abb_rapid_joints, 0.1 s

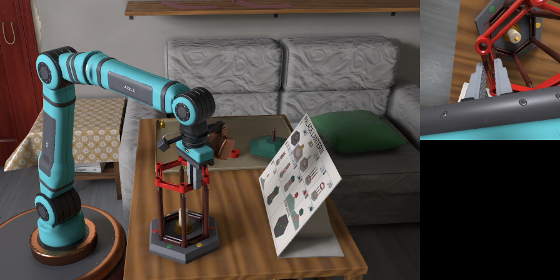R joints 27 10 83 0 87 -73, 682 -314 232, 0 0 -100, -72 69 0, 15. Base. Camera 944 -1379 931, -18 87 -46, 98 21 0
MoveAbsJ [26.9,9.5,83.1,0.2,87.4,-73.3], vmax, fine, tool0;
g_MoveTo 14.8;
Set_base [0.0,0.0,0.0];

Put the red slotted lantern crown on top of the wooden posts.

MoveAbsJ [26.9,9.6,83.1,0.2,87.4,-73.3], vmax, fine, tool0;
g_MoveTo 0.2;
